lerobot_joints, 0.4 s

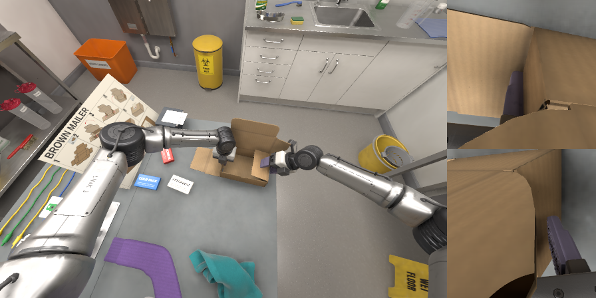R joints 72 42 -98 96 102 -43 43, 518 -119 78, 2 60 -80, -2 -80 -60, 54. L joints 74 20 -104 81 81 -71 63, 531 76 21, -6 0 -100, -2 -100 0, 3. Torso joints 412. Base. Camera 224 14 693, 48 10 -87, 21 -98 0
{"right_j1.pos": 72.3, "right_j2.pos": 42.4, "right_j3.pos": -97.9, "right_j4.pos": 96.0, "right_j5.pos": 101.5, "right_j6.pos": -42.8, "right_j7.pos": 43.3, "right_grip.pos": 57, "left_j1.pos": 74.4, "left_j2.pos": 20.4, "left_j3.pos": -103.8, "left_j4.pos": 81.3, "left_j5.pos": 81.1, "left_j6.pos": -70.8, "left_j7.pos": 62.6, "left_grip.pos": 3, "t1.pos": 411.7, "forward.pos": 0.0, "left.pos": 0.0, "turn_left.pos": 0.0}

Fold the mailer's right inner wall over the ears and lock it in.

{"right_j1.pos": 79.3, "right_j2.pos": 35.7, "right_j3.pos": -105.9, "right_j4.pos": 96.1, "right_j5.pos": 87.9, "right_j6.pos": -52.7, "right_j7.pos": 60.7, "right_grip.pos": 42, "left_j1.pos": 73.9, "left_j2.pos": 20.0, "left_j3.pos": -104.0, "left_j4.pos": 80.5, "left_j5.pos": 81.4, "left_j6.pos": -70.8, "left_j7.pos": 62.1, "left_grip.pos": 0, "t1.pos": 410.9, "forward.pos": 0.0, "left.pos": 0.2, "turn_left.pos": 0.0}
